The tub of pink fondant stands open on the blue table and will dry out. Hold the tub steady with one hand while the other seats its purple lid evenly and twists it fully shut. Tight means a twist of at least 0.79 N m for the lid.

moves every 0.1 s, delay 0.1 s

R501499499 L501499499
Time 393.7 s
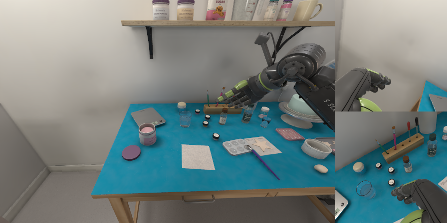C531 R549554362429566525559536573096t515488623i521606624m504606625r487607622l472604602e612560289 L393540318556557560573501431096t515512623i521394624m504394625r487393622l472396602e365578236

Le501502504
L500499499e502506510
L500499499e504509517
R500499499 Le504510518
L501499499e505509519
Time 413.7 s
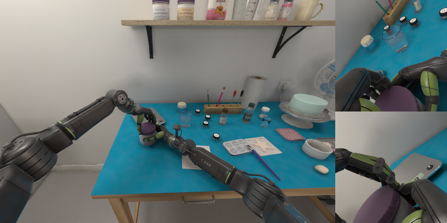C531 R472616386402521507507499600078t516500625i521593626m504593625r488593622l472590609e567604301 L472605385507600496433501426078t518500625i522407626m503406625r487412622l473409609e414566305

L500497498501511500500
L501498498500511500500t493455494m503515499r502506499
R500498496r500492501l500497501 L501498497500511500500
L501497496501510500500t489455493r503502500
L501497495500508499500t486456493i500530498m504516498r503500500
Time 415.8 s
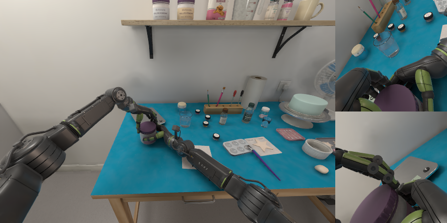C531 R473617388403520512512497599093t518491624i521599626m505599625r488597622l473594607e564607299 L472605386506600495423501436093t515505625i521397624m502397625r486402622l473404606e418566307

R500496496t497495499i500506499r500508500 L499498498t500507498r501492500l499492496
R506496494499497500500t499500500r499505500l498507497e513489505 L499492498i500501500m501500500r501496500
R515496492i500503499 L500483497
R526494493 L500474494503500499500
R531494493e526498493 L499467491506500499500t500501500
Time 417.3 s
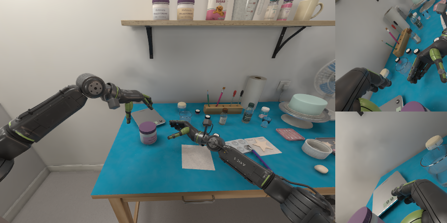C531 R502607384402520509509498600096t515488623i521606624m504606625r487607622l472604602e589602293 L469577373512596524424525440096t515512623i521398625m504393625r488393622l472396602e396562296

hold
R500498499
hold
hold
hold
hold
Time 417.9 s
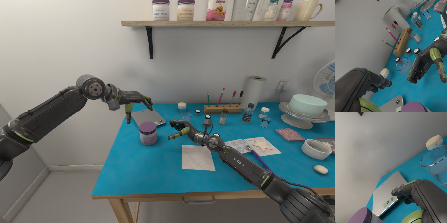C531 R502608384402520509509498600096t515488623i521606624m504606625r487607622l472604602e589602292 L469578373512596524424525440096t515512623i521398625m504393625r488393622l472396602e395562296

L500498499
L501498499
L501498499
hold
hold
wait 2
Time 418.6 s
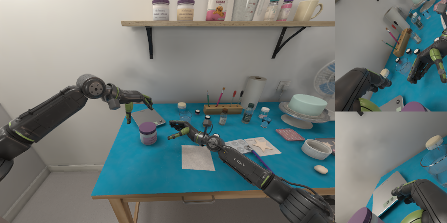C531 R502608384402520509509498600096t515488623i521606624m504606625r487607622l472604602e589602292 L469578374512596524424525440096t515512623i521398625m504393625r488393622l472396602e396562296

hold
hold
hold
hold
hold
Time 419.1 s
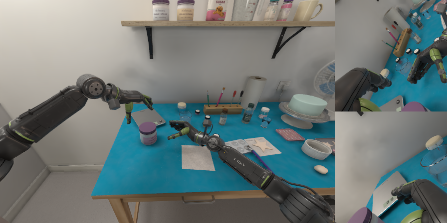C531 R502608384402520509509498600096t515488623i521606624m504606625r487607622l472604602e589602292 L469578374512596524424525440096t515512623i521398625m504393625r488393622l472396602e396562296

done
